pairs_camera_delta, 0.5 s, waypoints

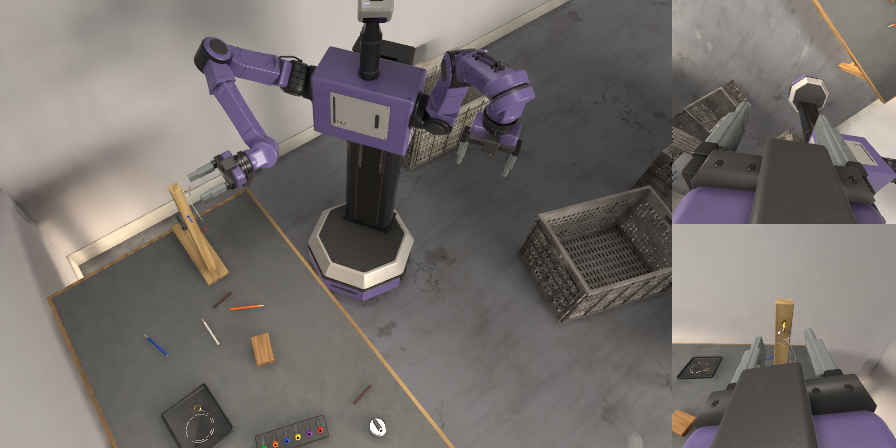R -379 -104 1352, -83 49 -26, -55 -80 23, 57. L 336 -140 1117, 1 55 84, -93 -30 20, 94. Base. Camera 1503, -1 -54 -84

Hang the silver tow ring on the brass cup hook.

R: position x=+47 y=-29 z=+18 rotation rx=+0.1 ry=+0.1 rz=+0.1 grip=+7 | L: position x=+0 y=+0 z=+0 | base forward=+0 left=+0 turn_left=+0.0
